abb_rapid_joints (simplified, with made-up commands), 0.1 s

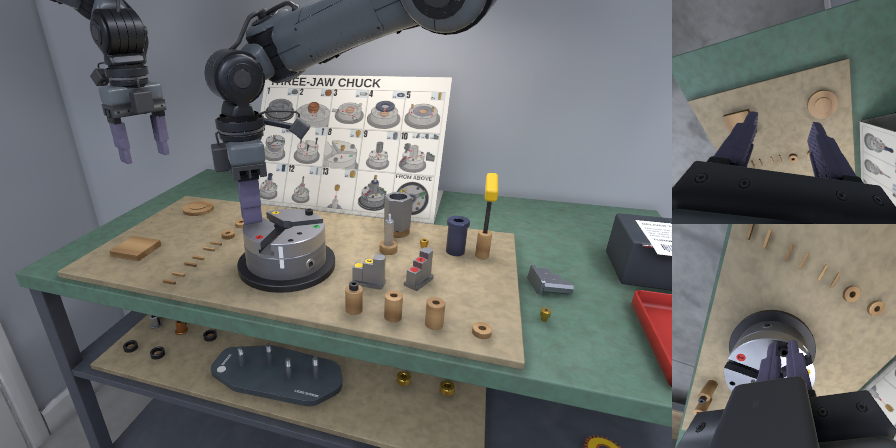R joints 24 3 -74 75 -67 -64 10, 249 61 102, 0 -1 -100, 78 62 0, 12. L joints 18 56 -50 100 -68 -37 -1, 330 330 159, 0 0 -100, 91 -40 0, 62. Torso joints 787. Base. Camera -302 -285 382, 85 31 -43, 34 -94 -2
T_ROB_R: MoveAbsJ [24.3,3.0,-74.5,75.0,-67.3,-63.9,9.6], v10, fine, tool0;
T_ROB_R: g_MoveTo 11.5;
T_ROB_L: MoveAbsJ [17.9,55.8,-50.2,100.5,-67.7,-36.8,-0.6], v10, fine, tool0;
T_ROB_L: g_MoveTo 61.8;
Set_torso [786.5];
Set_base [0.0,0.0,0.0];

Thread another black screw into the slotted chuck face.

T_ROB_R: MoveAbsJ [17.7,2.8,-66.3,76.1,-62.5,-70.5,25.9], v400, fine, tool0;
T_ROB_R: g_MoveTo 0.0;
T_ROB_L: MoveAbsJ [18.0,55.9,-50.2,100.5,-67.7,-36.8,-0.6], v10, fine, tool0;
Set_base [0.0,0.1,0.0];
